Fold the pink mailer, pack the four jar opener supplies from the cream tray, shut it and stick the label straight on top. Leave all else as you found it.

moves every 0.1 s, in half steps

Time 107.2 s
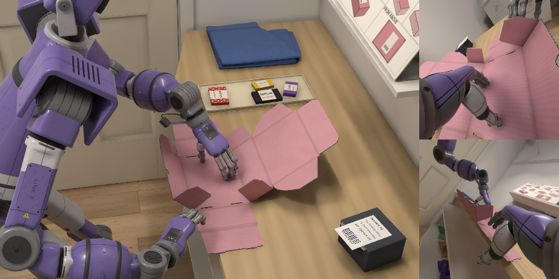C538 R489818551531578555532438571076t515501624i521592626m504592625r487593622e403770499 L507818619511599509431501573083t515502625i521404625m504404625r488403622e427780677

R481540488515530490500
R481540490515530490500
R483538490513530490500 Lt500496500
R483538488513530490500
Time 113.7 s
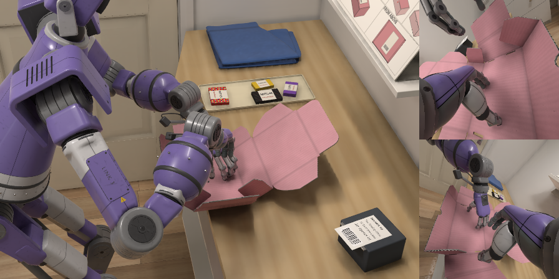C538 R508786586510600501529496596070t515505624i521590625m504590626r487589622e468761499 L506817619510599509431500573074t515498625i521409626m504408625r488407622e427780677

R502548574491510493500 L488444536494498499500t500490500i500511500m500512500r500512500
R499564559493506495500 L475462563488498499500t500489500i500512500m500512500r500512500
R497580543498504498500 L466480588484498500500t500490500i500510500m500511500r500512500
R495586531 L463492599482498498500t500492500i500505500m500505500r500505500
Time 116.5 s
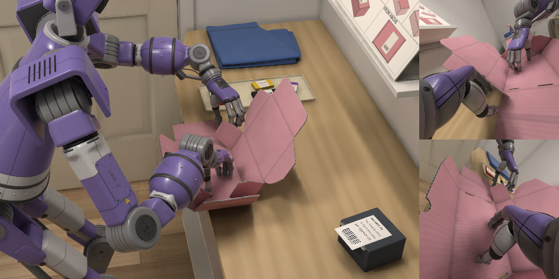C538 R507818603514599496534499594073t515503625i521591626m504591626r487591622e462776515 L515809658516591462440539570037t515479624i520428626m504427625r488427622e423769694

Ri501508499 L483492456498518478500
Rt501505500i500499500m500499499 L491492443500516484500
Rt501510501i499494501m500497500 L499498438501512492500
Rt501516500i499490501m500496500 L501504436504508496500i501498501
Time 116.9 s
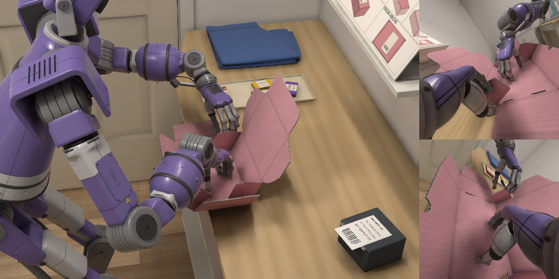C538 R507818604514599496534499594075t514502624i521594625m504590625r487591622e462776516 L512808647523589460454546576036t515479624i521428624m504428625r488427622e420772691

Rt501515500 L503512435506504499500i500499501
Rt501513500i500492501m500499500 L505520439506502503500i499500501m501499501
Rt501511501i500493501m500501500 L520528447509500507500i499501500
Rt501508501 L530532462511500507500
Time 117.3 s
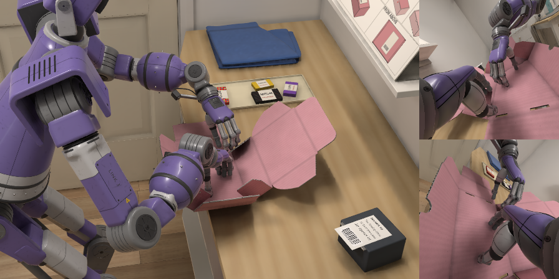C538 R507818604514599496534499594073t514503624i521594625m504587625r487591622e462776516 L513811635521590463455543578037t515479624i521427626m504427625r488428621e424775687

Rt501506500i500495500m500502500 L526524479509500505500
Rt501506500
Rt501507500i500495500
Rt501506501 Lr500499500
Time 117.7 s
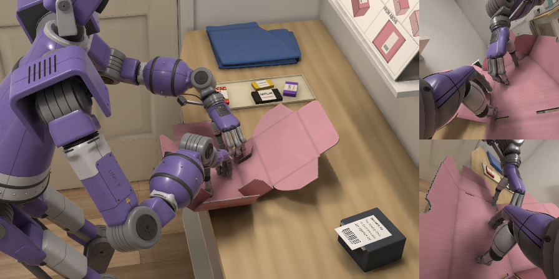C538 R507818604514599496534499594074t514502624i521593625m504589625r487591622e462776516 L516814632519593468454537580037t515479624i521428625m505427626r488427621e428775684

Rt501505501i500496501m500501500
Rt501504501 Lr499499500
L504502500
Rt501503500
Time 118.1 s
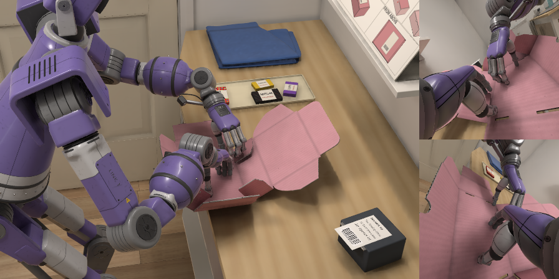C538 R507818604514599496534499594075t514502624i521593625m504590625r487591622e462776516 L516814632519593468454538580037t515479624i521428625m505427626r487427621e428775684

Rt501506500i500496500
Rt501507501i500495501m500499500
Rt501506501
Rt501505501i500496501m500501500 Lr500499501
Rt501504500m500501500 L486496516498502498500r501499501
Rt501505500 L453486546494504497500
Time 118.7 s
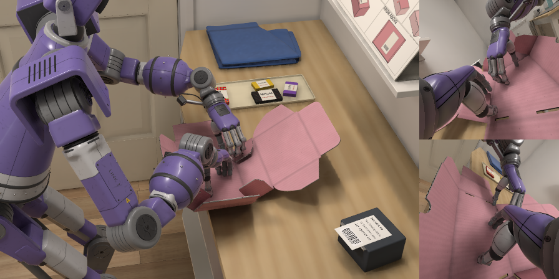C538 R507818604514599496534499594075t514502624i521593625m504590625r487591622e462776516 L515814633519592467454538580037t515479624i521428625m505427626r487426622e427775685

Rt501507501i500495500m500499500 L429482568492506497500
Rt501506501 L422482579491506495500
Rt501505501i500496500 L424490577492506497500r500501499
Rt501504501m500501500 L422498575492506499500
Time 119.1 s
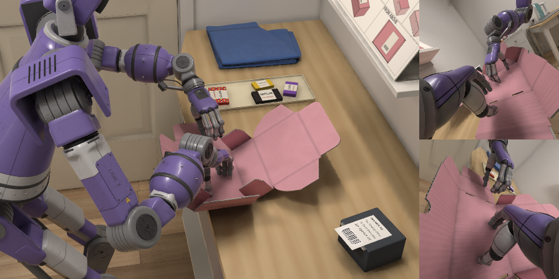C538 R507818604514599496534499594075t514501624i521593625m504589625r487591622e462776516 L500810648521590461459544580037t515479624i521428625m505427626r488426622e411770694

Ri500497501 L417506566494506499500
L409512553494504499500e420468521
L404518537496502498500
Rt502509500i500494500m500499500 L398520526496502498500
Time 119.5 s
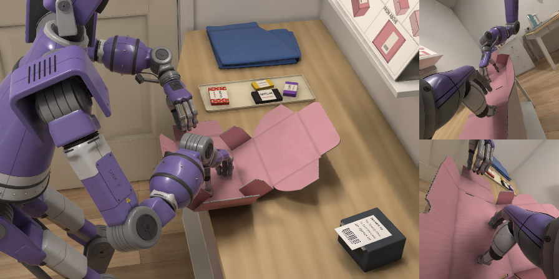C538 R507818604514599496534499594075t514502624i520593625m504590625r487591622e462776516 L480812659522587457462548579037t515479624i521428625m505427626r488427621e393764698

Rt502513500i500492501m500497500 L399522512
Rt502515500i500491501 L397524498
Rt502511501i500492501m500499500 L407526480498500500500
Rt501508501i500493501m500501500 L426526466e441486477
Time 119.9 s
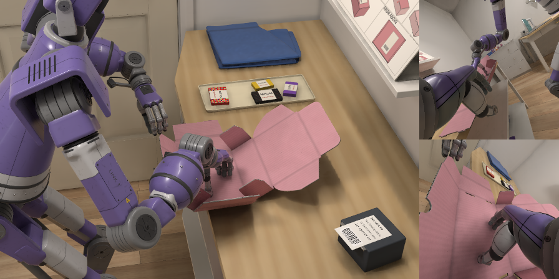C538 R507818604514599496534499594073t514502624i521594625m504588625r487591622e462776516 L459816659523587455462550578037t515479624i521428625m505427626r488427621e376759695

Rt501506501i500494501 L455522455
Rt501505501i500495501m500502500 L488514449500502502500
Rt501504500i500496500 L517504458
Rt501505500i500496500 L540490481500504502500
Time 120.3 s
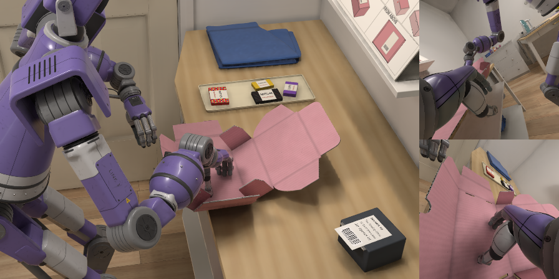C538 R507818604514599496534499594075t514502624i521593625m504589625r487591622e462776516 L454819649522587455462550578037t515479624i521428625m505427626r488427621e372760692

Rt502509501i500494501m500499500 L554478500500506500500
Rt502507501 L561472507500506500500
Rt501506501i500495501m501500500 L563472503502506502500
Rt501505500i500496500m500501500 L562470493504508502500r499499500
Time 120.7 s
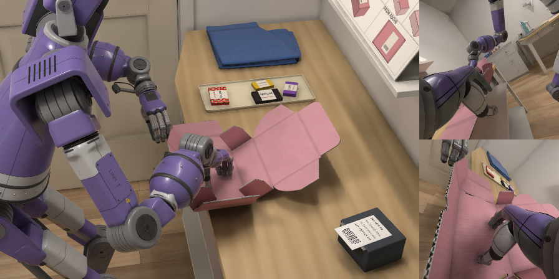C538 R507818604514599496534499594074t514502624i520593625m504589625r487591622e462776516 L464815649520587455465550580037t515479624i521428625m505427626r488428621e382762696

L560470483504510502500
L558472475504512504500r499499501
L548480464506512503500
Rt501504501 L543488451506514501500m499500500
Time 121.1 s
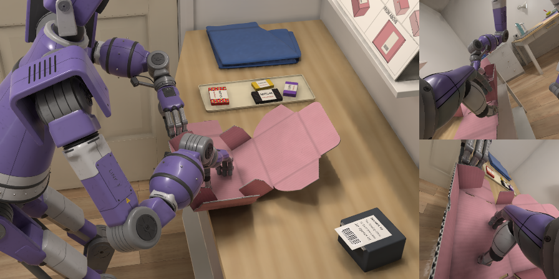C538 R507818604514599496534499594075t514501624i520593625m504590625r487591622e462776516 L477809644514589457472545585036t515479624i521428625m505429625r487427622e396765698

Ri500497501 L538498441506516501500
Rt501503501 L535508440508516503500
L520518443510514503500r501500499
L496526446514510502500i500497501
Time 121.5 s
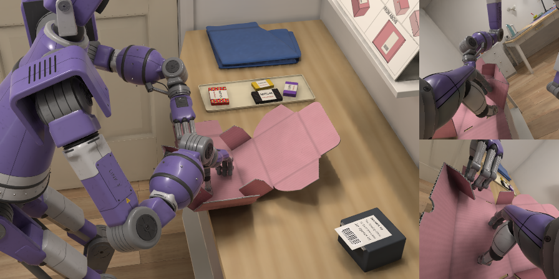C538 R507818604514599496534499594075t514501624i520593625m504590625r487591622e462776516 L483809633509591460480540589036t515479624i521429625m504428626r487427622e409770694

Rt501505500i500497500 L485524459512506503500
Rt501506501i500496501 L492512481i501498500
hold
hold
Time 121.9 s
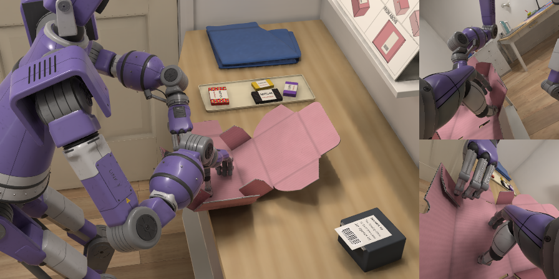C538 R507818604514599496534499594075t514502624i520593625m504590625r487591622e462776516 L481813627506594466483534593037t515479624i521427625m504428626r488427621e410772693

Rt502506500
Rt502511500i500493500m500498500 L508494521498496498500t500502500i500497500m500497500r500498500
Rt502515500i500491500m500497500 L521480558492490497500t500503500i500496500
Rt502513501m500498500 L527470579490480497500t500506500i500493500m500495500r500495500
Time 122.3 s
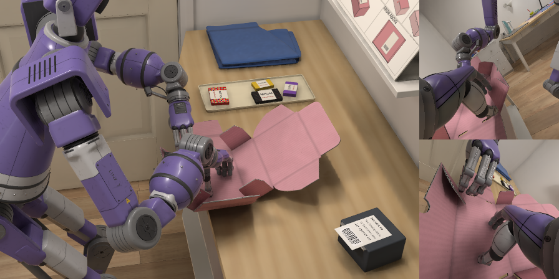C538 R507818604514599496534499594074t514502624i521594625m504588625r487591622e462776516 L483811632508593464481537591041t515481624i521424625m504425626r488425621e409770695

Rt501509501i500492501 L521468578492474499500t500510500i500490500m500491500r500490500
Rt501507501i500494501m500502500 L511470565496470500500i500493500e461466529
Rt501506501 L509470557498466500500e455462527
Rt501505501i500495501 L509472545496466502500e460470521
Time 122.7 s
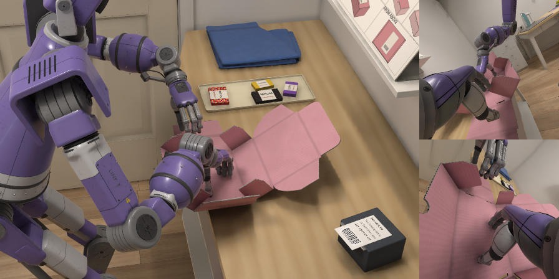C538 R507818604514599496534499594074t514502624i521593625m504589625r487591622e462776516 L486804647517591463462541583059t515490624i522415625m504417626r488416621e401763700

Rt501504500i500496500m500501500 L514478531491470509500e475482511
L520486516485476514500
Rt502507501i501494501 L527490503480480518500
Rt502506501i500495501 L529492493474484521500
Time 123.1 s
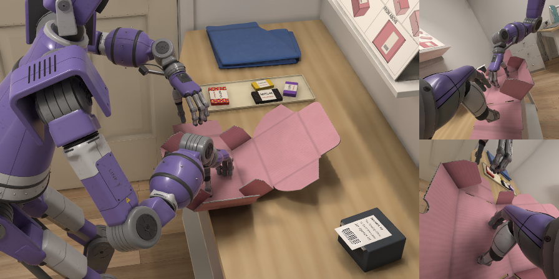C538 R507818604514599496534499594075t514501624i521593625m504590625r487591622e462776516 L489800651516589457443544570060t515491624i522415625m504416626r488415621e399762701

Rt501505501i500496501 L533494490474484521500
L531496488474486521500
Rt501504500 L531494490474486521500
L531494490474484521500
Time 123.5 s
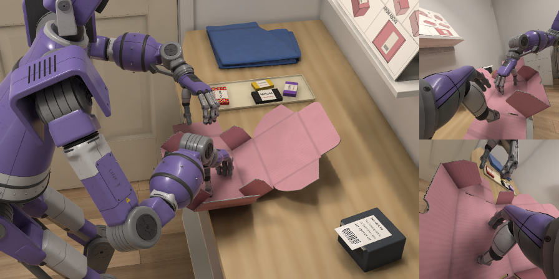C538 R507818604514599496534499594075t514502624i521593625m504590625r487591622e462776516 L495798648508581442429546554060t515491624i522415625m504416626r488415621e404766699

L531494490474484521500
L529496489474484521500
L529496489474484521500
Rt501503501 L529496491474484521500
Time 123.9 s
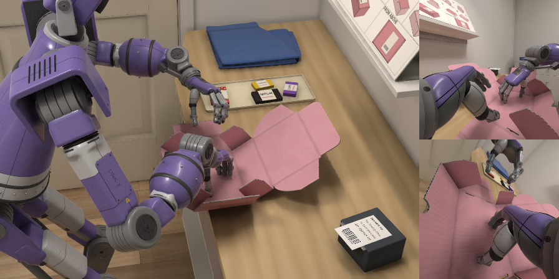C538 R507818604514599496534499594075t514501624i521593625m504590625r487591622e462776516 L501796645504569428417542536060t515491624i522415625m504416626r488415621e408769696

Ri500497501m500501500 L531496490474484523500
L531496490474484521500
L529494489474484521500
Rt501506501i500496500m500499500 L527496489476484521500
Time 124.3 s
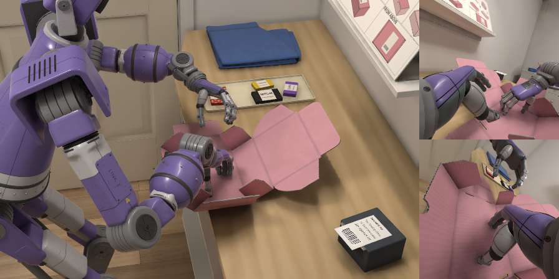C538 R507818604514599496534499594075t514501624i520593625m504590625r487591622e462776516 L507794643503554416407533518060t515491624i522415625m504416626r488415621e412772693

Rt502510501i500493500m500498500 L529496489476484521500
Rt502512501 L529498489474484521500
Rt502511501 L529498489474484521500
Rt502509501i500494501 L529496489474484521500e511506495
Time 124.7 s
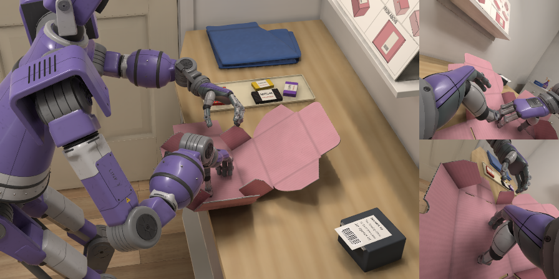C538 R507818604514599496534499594074t514502624i520593625m504589625r487591622e462776516 L513793640506538408402520502060t515491624i522415625m504416626r488415621e414774690

Rt501507500 L529496489474484521500
Rt501506500i500495501m500501500 L527496489474486521500
L527496487474484523500
Rt501505501 L521498490480488518500
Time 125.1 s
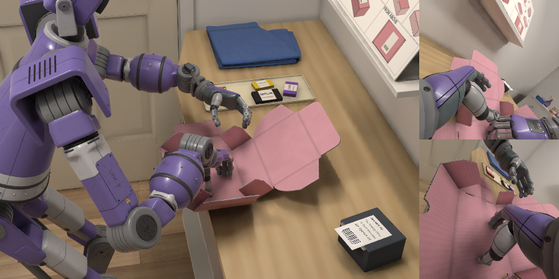C538 R507818604514599496534499594075t514502624i520593625m504589625r487591622e462776516 L519791637512521403401503489060t515491624i522415625m504416626r488415621e416775688

Rt501504501i501496501m500501500 L512500497491494507500
hold
hold
Rt501508500i500495500m500499500 L502500500
